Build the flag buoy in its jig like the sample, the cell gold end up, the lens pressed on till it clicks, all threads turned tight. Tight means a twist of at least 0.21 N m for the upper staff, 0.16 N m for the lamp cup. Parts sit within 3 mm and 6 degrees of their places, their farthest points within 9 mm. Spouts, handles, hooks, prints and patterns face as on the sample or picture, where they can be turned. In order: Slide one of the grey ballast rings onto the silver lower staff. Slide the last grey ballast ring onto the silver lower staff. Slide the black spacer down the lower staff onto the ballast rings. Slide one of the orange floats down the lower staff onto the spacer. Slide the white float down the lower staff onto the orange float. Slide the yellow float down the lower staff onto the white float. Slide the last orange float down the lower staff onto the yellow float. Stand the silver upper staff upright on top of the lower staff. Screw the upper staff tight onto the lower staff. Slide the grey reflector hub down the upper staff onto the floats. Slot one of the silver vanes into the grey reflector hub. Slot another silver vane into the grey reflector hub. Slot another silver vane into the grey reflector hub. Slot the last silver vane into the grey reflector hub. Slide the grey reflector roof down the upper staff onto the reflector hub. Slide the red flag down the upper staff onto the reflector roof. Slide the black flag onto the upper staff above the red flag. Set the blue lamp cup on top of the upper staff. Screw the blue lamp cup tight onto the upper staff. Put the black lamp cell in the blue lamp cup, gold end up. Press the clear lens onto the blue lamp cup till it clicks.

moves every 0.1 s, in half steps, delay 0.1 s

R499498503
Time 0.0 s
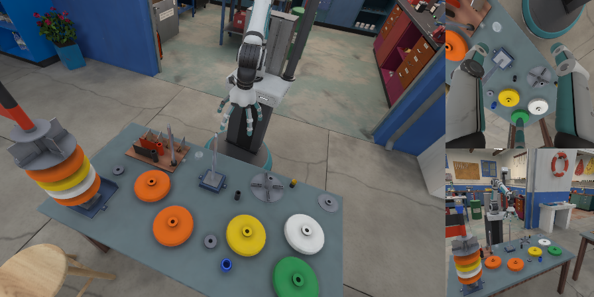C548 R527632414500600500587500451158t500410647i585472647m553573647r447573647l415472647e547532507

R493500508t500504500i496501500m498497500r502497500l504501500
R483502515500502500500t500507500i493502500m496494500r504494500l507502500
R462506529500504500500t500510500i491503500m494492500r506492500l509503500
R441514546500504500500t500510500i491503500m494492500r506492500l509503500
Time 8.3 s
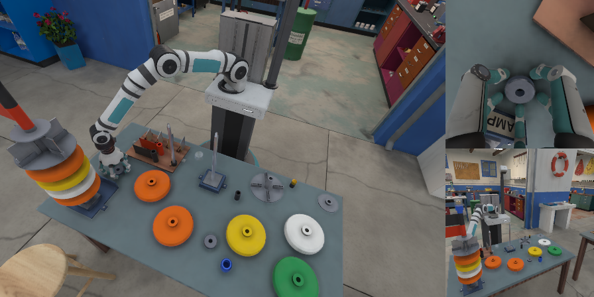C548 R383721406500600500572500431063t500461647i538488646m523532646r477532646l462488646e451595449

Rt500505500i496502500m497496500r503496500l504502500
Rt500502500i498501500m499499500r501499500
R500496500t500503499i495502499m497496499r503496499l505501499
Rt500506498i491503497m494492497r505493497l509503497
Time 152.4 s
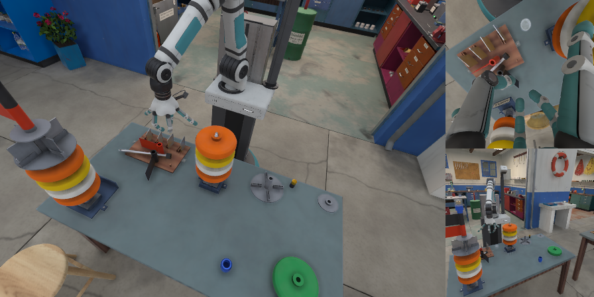C548 R452650416501600500475500403036t500474646i611464631m515521647r485521646l388464630e509532479

R467522514501538502500
R467522514501538502500
R469522513500538500500
R469522513498538501500
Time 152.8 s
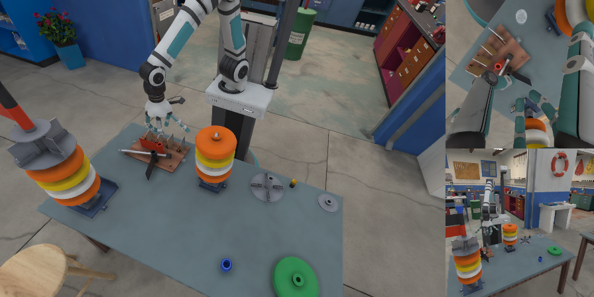C548 R445656419500600500449500414036t500474646i611464631m515521647r485521646l388464630e504533476

R470520512498536501500
R476518510500532500500
R480514508500524500500
R487508505501516502500
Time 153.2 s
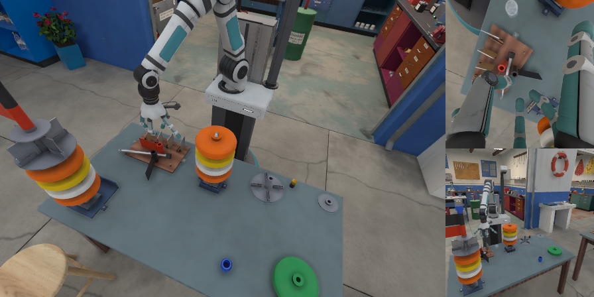C548 R439660421500600500428500431036t500474646i611464631m515521647r485521646l388464630e499535474

R493504503501510502500
R497502503
R497500503500502500500
hold
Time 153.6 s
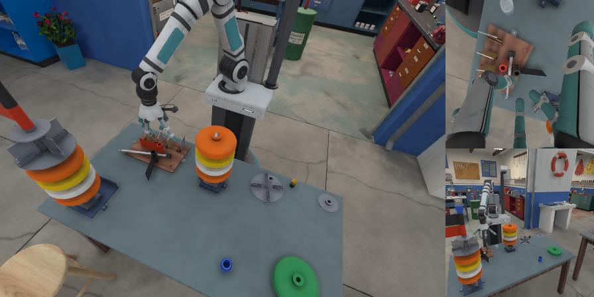C548 R436662421500600500422500437036t500474646i611464631m515521647r485521646l388464630e497536473

hold
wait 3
R503498501
hold
R503498501
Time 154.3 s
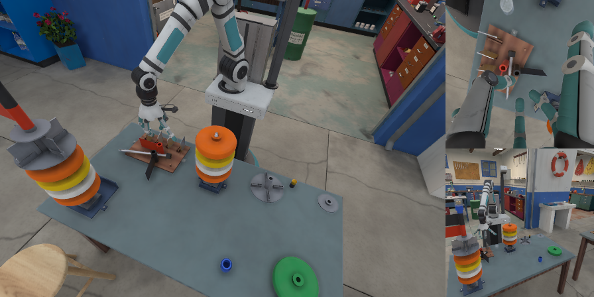C548 R436662421500600500422500437036t500474646i611464631m515521647r485521646l388464630e497536473

hold
hold
R497502503500504500500
R492506506500510500500
R483510507500520500500
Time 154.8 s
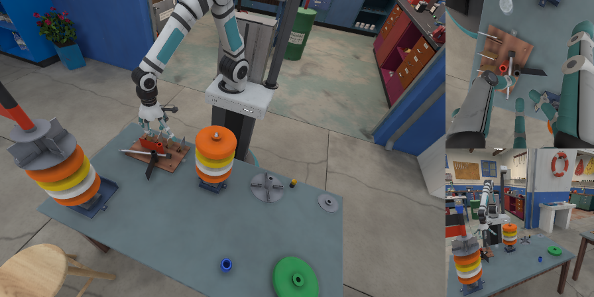C548 R436662422500600500421500439036t500474646i611464631m515521647r485521646l388464630e497536473

R475516508498530501500
R472520510498534501500
R470522512500536500500
R470522512500538500500
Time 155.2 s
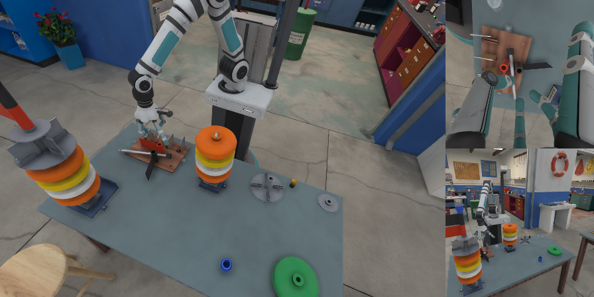C548 R430667423500600500408500460036t500474646i611464631m515521647r485521646l388464630e492538471

R470522510500538500500
R470522510500538500500
R468522511500538500500
R470522510501538502500
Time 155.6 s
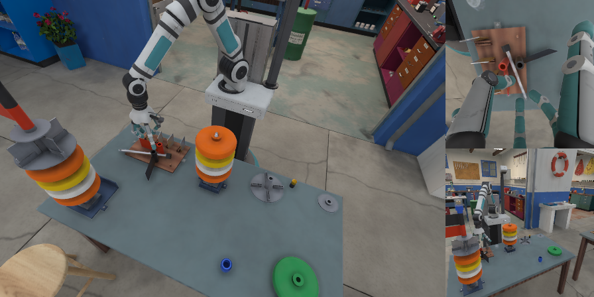C548 R424671425500600500401500484036t500474646i611464631m515521647r485521646l388464630e487541470

R470520510501536502500
R470520512500536500500
R469522513498538501500
R469522513498538501500
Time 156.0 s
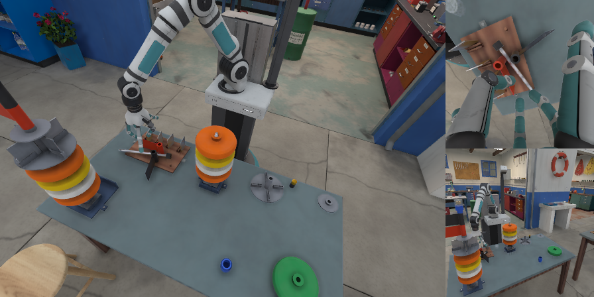C548 R417676427500600500401500512036t500474646i611464631m515521647r485521646l388464630e481544468

R470522510500538500500
R470522510501538502500
R470522510501536502500
R470522512500536500500
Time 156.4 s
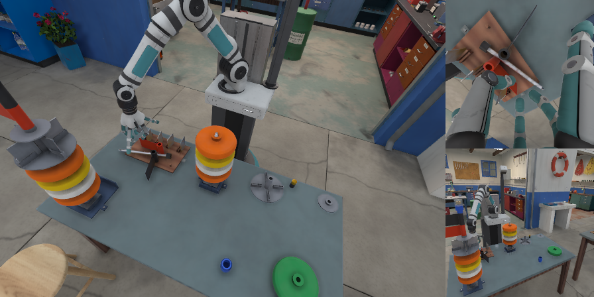C548 R410681429500600500408500540036t500474646i611464631m515521647r485521646l388464630e475548467

R470520510500538500500
R470522510500538500500
R470522510501536502500
R470522510501536502500
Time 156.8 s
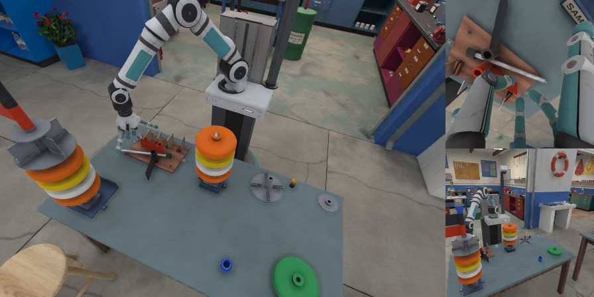C548 R404686431501600501423500563036t500474646i611464631m515521647r485521646l388464630e470553466

R470520510498538501500
R470522512498538501500
R472522511500538500500
R473522509500536500500
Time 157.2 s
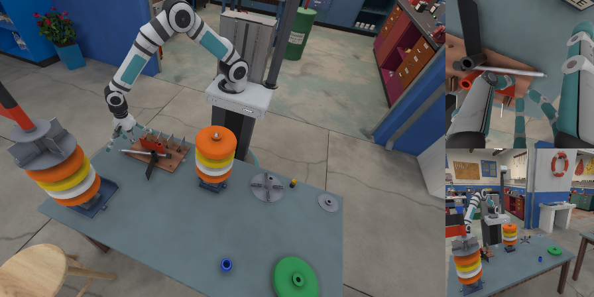C548 R397691433500600500443500582036t500474646i611464631m515521647r485521646l388464630e464558466

R473522509501536502500
R475524508501538502500
R477526507500538500500
R479526507500538500500
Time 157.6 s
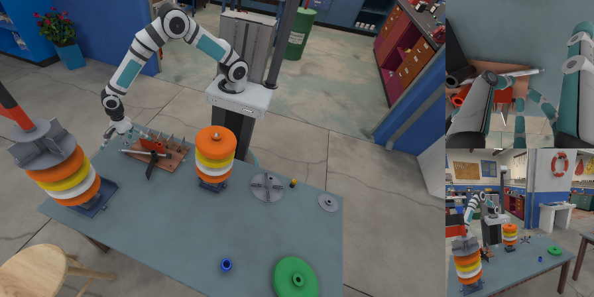C548 R391697435501600501468500595036t500474646i611464631m515521647r485521646l388464630e459564466

R481526506501536502500
R483526507499536503500
R487524505498534501500
R491520504500528500500
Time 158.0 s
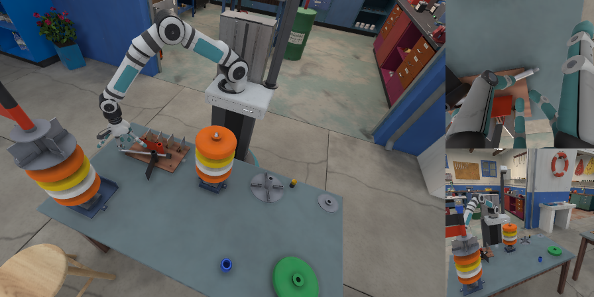C548 R387704436501600500498500600036t500474646i611464631m515521647r485521646l388464630e454570465

R494516502500522500500
R496510502500514500500
R498506501500508500500
R501502502501504502500
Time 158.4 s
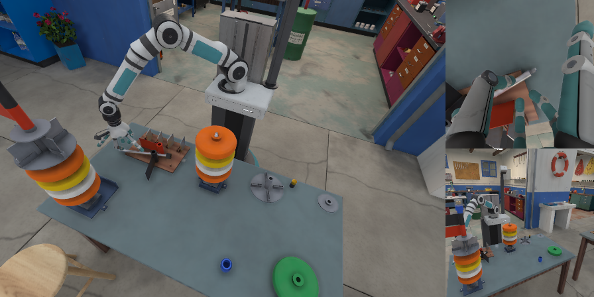C548 R385706436501600500509500600036t500474646i611464631m515521647r485521646l388464630e452573465

hold
hold
hold
hold
R500510500500502500500
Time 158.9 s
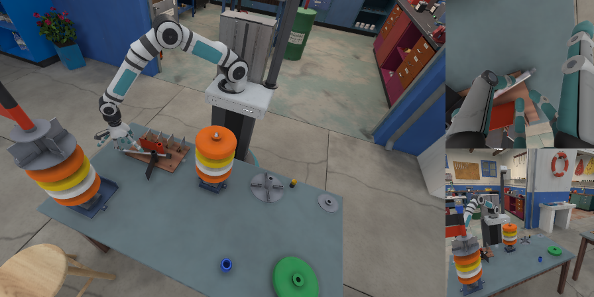C548 R385707437500600501510499599036t500474646i611464631m515521647r485521646l388464630e452573465

R501524502
R503534501498502501500
R503534501
R503532501
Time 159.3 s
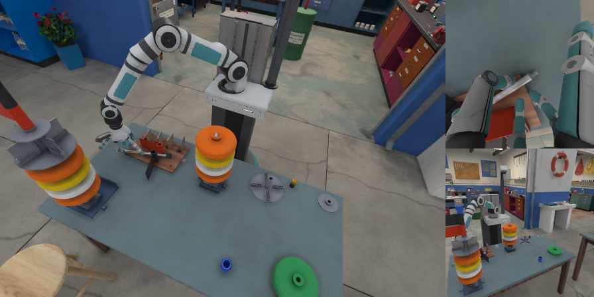C548 R385712436500600500512500599036t500474646i611464631m515521647r485521646l388464630e451576464

R501526502
R501520502
R501514502
R503510501
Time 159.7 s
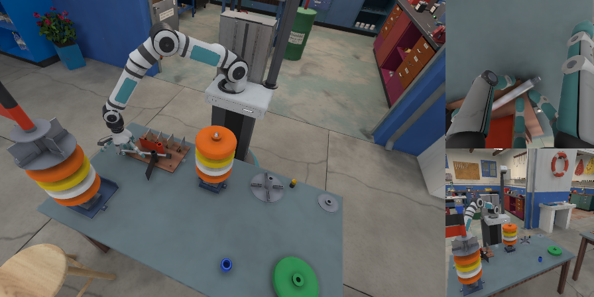C548 R385718437500600500512500599036t500474646i611464631m515521647r485521646l388464630e449580464

hold
hold
Rt500502501i502499498m498497500r501498501
Rt500504501m497496500r502497501
Rt500505500m497495499r502496500
